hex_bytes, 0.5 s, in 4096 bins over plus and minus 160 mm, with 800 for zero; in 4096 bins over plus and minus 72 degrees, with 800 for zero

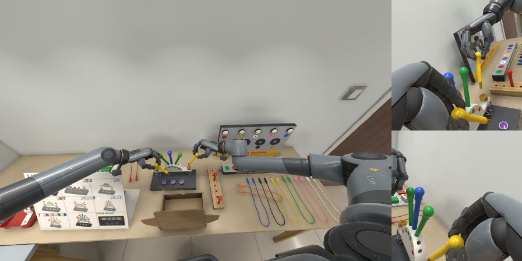R 10 558 428, -54 84 -7, -60 -33 72, 10, tips 16 34 122, 25 62 124, 6 59 123, -14 42 56. L -197 551 363, 42 91 -1, -64 28 -71, 13, tips 17 -32 123, 25 -61 125, 6 -61 124, -14 -42 56. Base. Camera 782, 0 67 74, 100 0 0

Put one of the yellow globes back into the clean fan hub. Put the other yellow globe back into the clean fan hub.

8CF8E689E7698688ACFFF7EE78785780D83C8208008408218008008004A579772886D85B6EFFFF800800800800800800800800800800800800800800800
